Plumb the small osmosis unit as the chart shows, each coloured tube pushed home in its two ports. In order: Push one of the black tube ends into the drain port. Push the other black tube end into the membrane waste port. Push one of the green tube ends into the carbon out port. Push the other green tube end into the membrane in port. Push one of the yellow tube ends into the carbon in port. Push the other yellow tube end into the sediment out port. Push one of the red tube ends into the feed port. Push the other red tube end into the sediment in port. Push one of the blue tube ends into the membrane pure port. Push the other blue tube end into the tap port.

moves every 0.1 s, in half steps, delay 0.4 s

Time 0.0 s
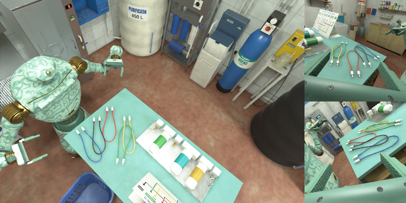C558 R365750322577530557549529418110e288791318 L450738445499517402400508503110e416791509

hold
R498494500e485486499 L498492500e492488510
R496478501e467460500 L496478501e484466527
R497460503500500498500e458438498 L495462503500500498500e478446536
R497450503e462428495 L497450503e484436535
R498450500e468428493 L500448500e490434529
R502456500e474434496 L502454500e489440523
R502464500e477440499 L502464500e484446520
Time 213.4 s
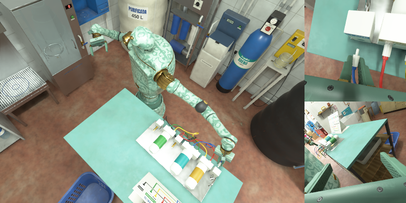C558 R417740503524530408406529485110e447768591 L641786308504590456429534562014e609748397

hold
hold
hold
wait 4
L498500500
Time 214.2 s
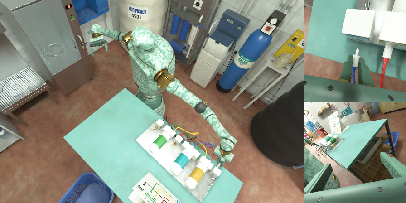C558 R417740503524530408406529485110e447768591 L641788308504590456429534562014e609749397

L495502497498502500500
L494504493496502501500
L494504491497502503500
L494502491497502503500
L494500491
L492500492
L492498492
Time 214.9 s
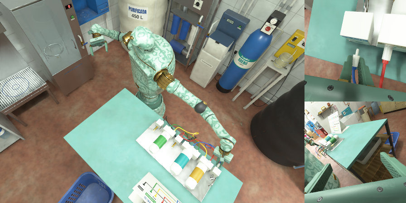C558 R417740503524530408406529485110e447768591 L639788307503589454430535562014e608750397

L492498492
L492500492
L494500491
L492500492
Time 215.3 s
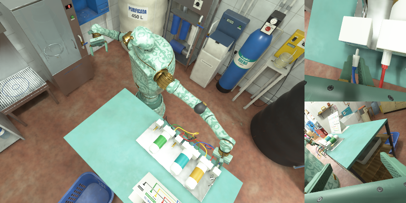C558 R417740503524530408406529485110e447768591 L638789305502588453430535562014e608750396

L491500490
L489500488
L489500488
L488500486
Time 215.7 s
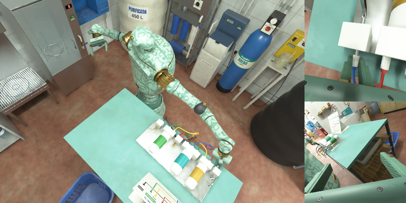C558 R417740503524530408406529485110e447768591 L637789303502588453430535562014e607750395

L486500485
L486500483
L485500481
L500500498500500500500
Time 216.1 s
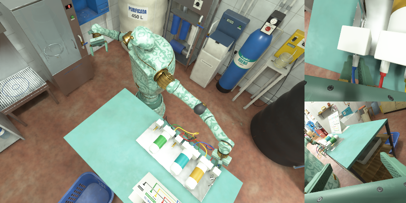C558 R417740503524530408406529485110e446768591 L636788302503589454430535562014e607749394

L500500498498502500500
hold
hold
hold
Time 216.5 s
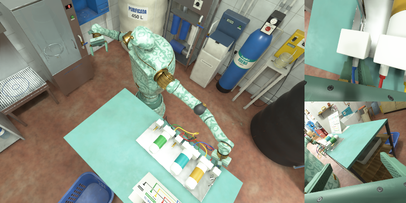C558 R417740503524530408406529485110e446768591 L635788301503589454430535562014e606749392

hold
L498500500
L500500502
hold
hold
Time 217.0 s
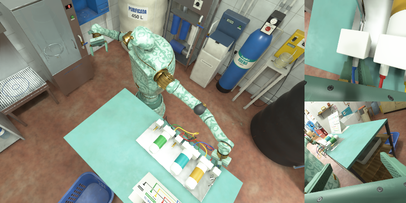C558 R417740503524530408406529485110e447768591 L635788301503589454430535562014e606749393

L500500502
L501500504
hold
hold
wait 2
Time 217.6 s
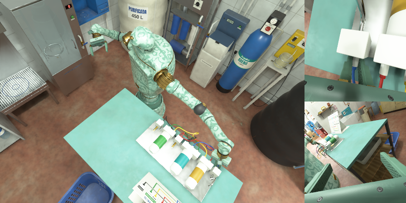C558 R417740503524530408406529485110e447768591 L635789301503588453430535562014e606749393

L500498502500500500500
hold
hold
hold
L500498502
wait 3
L500498502500500500510
hold
hold
L500500500
L500500500500500500509
L501494506
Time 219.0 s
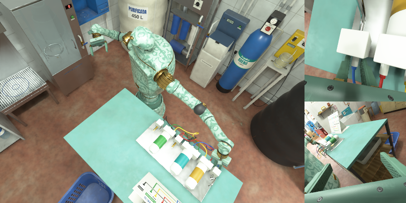C558 R417740503524530408406529485110e447768591 L635788302503588453430535562024e606749394

L503484514500502502500
L503472522
L503458528499502504500
L501440539496504509500
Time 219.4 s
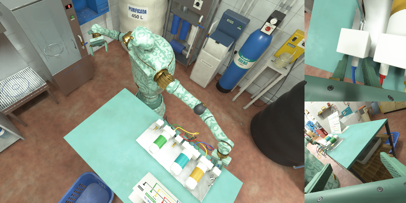C558 R417740503524530408406529485110e447768591 L635788302503588453430535562033e606749394

L500426549491506514500
L497418556488506519500
L496416561487508524500e517496547
L491420564484510528500e517498543
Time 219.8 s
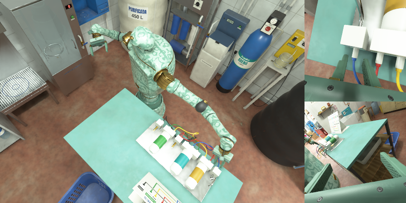C558 R417740503524530408406529485110e447768591 L636781307500588452430534563033e609748398

L486426561483510531500e515498544
L488438552486510528500e509498537
L487454542489508523500
L490470529492504516500
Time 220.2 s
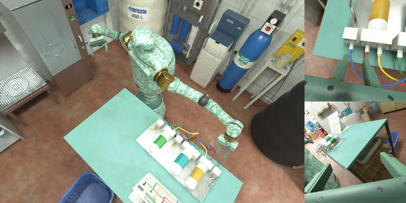C558 R417740503524530408406529485110e447768591 L635763319484582445428529563033e615746409

L496484517495502512500
L498492507
L500498500500502502500
hold
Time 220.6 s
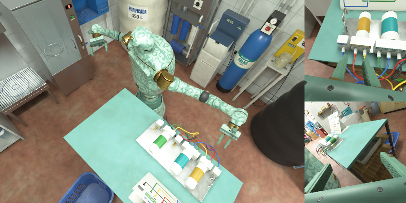C558 R417740503524530408406529485110e446768591 L632751330467572438427522565033e617746417

L500500500
hold
hold
hold
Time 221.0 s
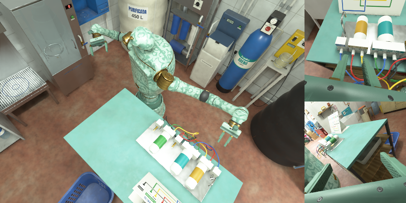C558 R417740503524530408406529485110e446768591 L632749331463569438427520566033e617746418

hold
hold
hold
hold
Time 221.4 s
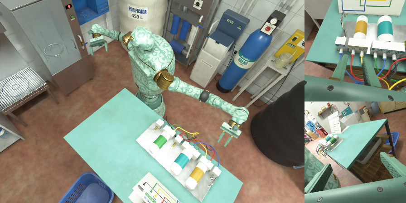C558 R417740503524530408406529485110e446768591 L632749331463569438427520566033e617746418

hold
hold
hold
hold
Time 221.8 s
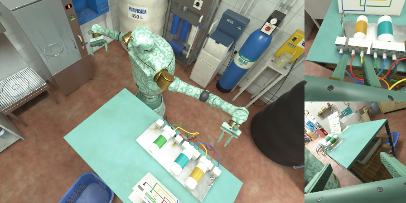C558 R417740503524530408406529485110e446768591 L632749331463569438427520566033e617746418

done
